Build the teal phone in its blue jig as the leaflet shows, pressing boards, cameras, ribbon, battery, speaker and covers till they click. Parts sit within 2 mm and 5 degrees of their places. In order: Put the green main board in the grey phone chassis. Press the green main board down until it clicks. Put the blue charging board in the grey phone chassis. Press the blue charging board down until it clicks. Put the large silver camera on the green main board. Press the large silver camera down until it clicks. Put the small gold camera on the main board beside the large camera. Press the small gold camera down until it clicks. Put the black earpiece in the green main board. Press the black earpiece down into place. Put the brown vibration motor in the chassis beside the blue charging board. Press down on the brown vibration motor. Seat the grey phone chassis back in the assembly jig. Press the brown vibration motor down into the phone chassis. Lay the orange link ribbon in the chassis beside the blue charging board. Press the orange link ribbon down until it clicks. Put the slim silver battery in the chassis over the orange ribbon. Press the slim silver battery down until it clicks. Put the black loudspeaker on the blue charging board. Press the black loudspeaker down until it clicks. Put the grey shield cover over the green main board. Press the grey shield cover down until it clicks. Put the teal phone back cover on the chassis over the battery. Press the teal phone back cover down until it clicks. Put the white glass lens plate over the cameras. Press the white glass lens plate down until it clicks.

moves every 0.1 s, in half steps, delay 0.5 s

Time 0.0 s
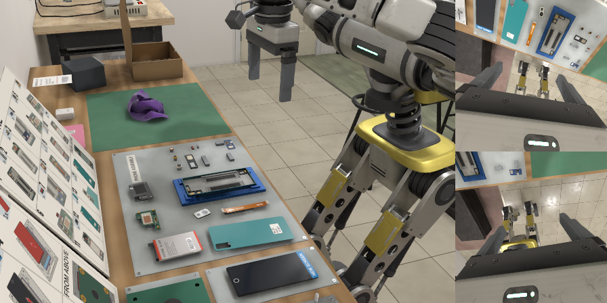C530 R523584538500600500459500591110e524543609 L518584454500600500458500591110e579548420

hold
B505500499
B517500498
B533500496
B547500495
B554500494
B555500493
B549499494
B539499495
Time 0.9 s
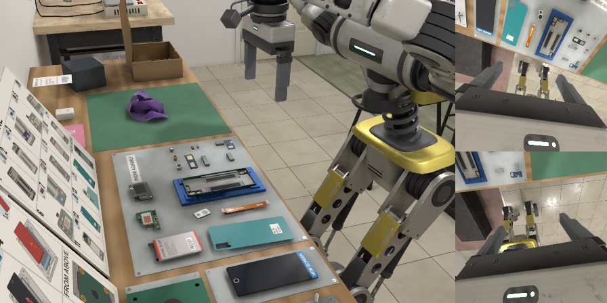C530 R520583537500600500459500591110e521543608 L515584452500600500459500591110e577548419

B523500497
hold
hold
hold
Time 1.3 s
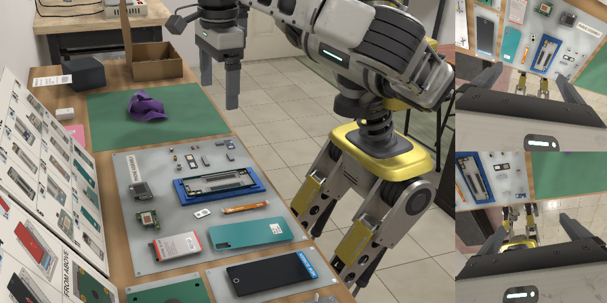C530 R499584529500600500461500592110e503543601 L492585445500600500460500592110e555548410

hold
hold
hold
R502504499500500500460 L497504499500500500466
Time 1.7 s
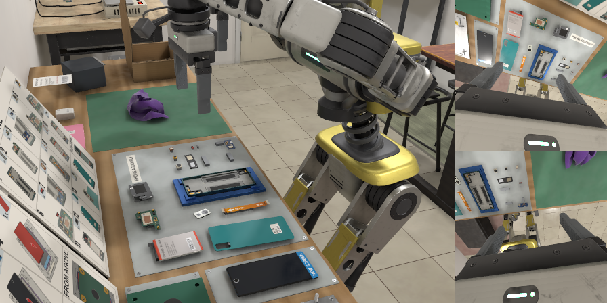C530 R491584526500600500461500592110e493543597 L484585442500600500461500592110e543548406

R502510496500502500460 L489514497
R506526494500504500460 L476536491500502500500
R510544489500506500488 L462560488500504500500
R515568483500506500500 L447588483500504500500
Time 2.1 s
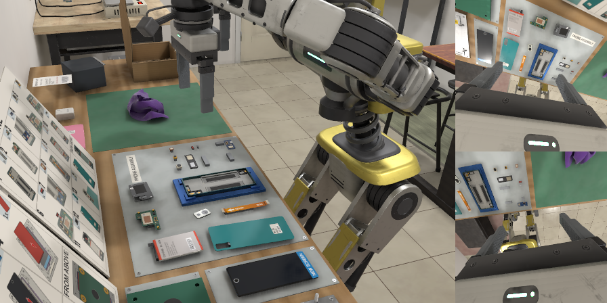C530 R491584526500600500461500592110e494543597 L484584442500600500461500592110e544548406

R521590480500506500500e482506483 L438612480500504500500
R524608478500508500500e477508474 L435630479500504500500
R525620475500508500500e468510464 L441638480
R521626477499508498500e461518453 L454634484498504501500
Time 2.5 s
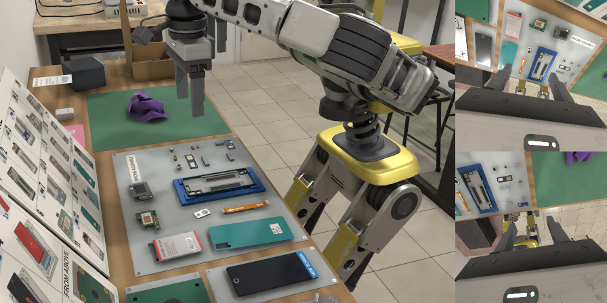C530 R492588526500600500463500593059e493543597 L481590441500600500462500592076e542550406

R519624481497508499500e460522447 L469622489
R516612488498506501500 L483598496501502502500
R511598491498504501500 L494572499
R504576495500504500500 L498544501
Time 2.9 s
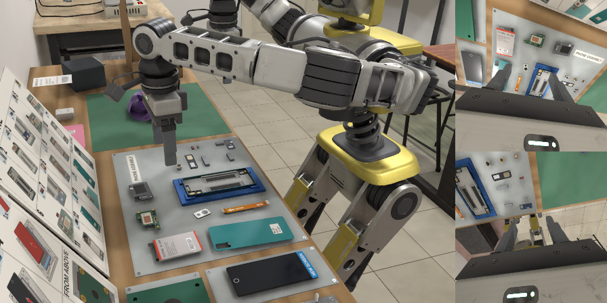C530 R497608521500600501468499595059e489545593 L468614437501600500465500594076e534561407

R502554499 L500522500
R500532500498502501500
R500516500e499502494
hold
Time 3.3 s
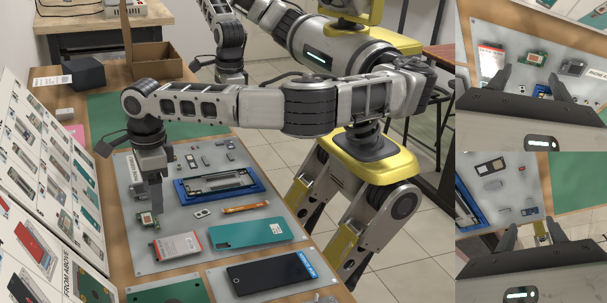C530 R500633517500600500473500596059e481549582 L462638435501600500466500594076e529574409

L500500500
hold
hold
L500500500500502500500
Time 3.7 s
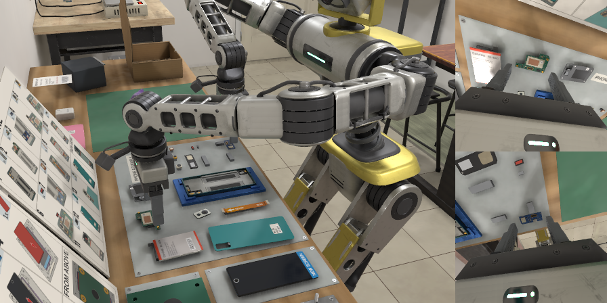C530 R501644517500600500475500597059e476555576 L462643435500600500466500594076e529577409

L499502498
L498508497500504500500
L496514498
L497520499500504500500
L500524500
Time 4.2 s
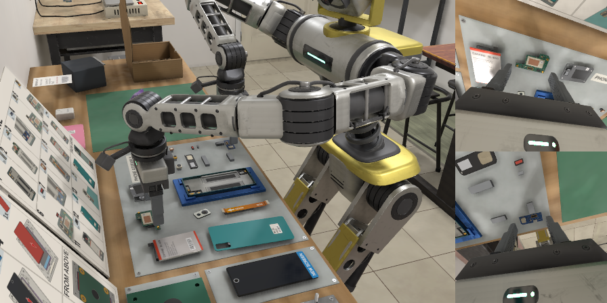C530 R501644517500600500475500597059e476554575 L462643435500600500466500594076e529577409

L500518500
L500510500
hold
L500502500
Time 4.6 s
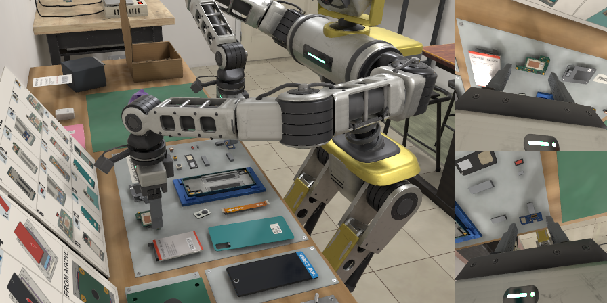C530 R501644517500600500475500597059e476554575 L462645435500600500469500595076e528578409

L500500500500500500488
hold
hold
hold
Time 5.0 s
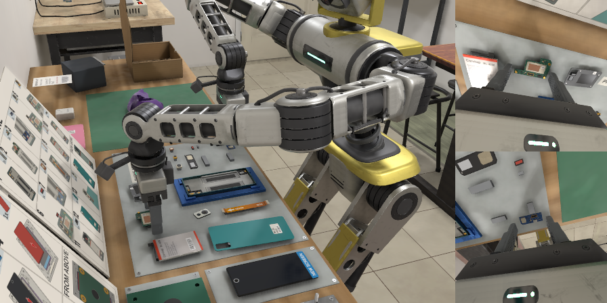C530 R501644517500600500475500597059e476554575 L462648435500600500470500595076e528580409

hold
hold
L500492500
L500482500
